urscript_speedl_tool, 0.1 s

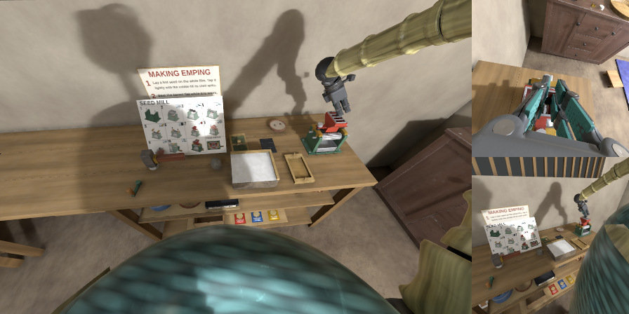R 508 429 654, 65 76 -3, -3 -1 -100, 13. Camera 675, 0 77 64, 100 0 0

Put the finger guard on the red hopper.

speedl(in_tool([-0.010, 0.008, 0.008, 0.00, 0.00, 0.00]), a=5)
rq_move(255)
